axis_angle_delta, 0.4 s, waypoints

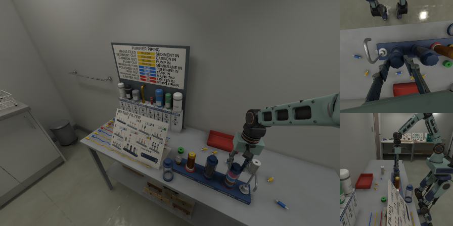R 474 49 197, 0 0 -100, -19 98 0, 50. Base. Camera 0 174 741, 75 37 -55, 44 -90 0

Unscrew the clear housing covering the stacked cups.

position: 0.0 0.0 0.4; rotation: 0.00 0.00 -1.00 13.2; gripper: 5.2
base: 0.0 0.0 0.0
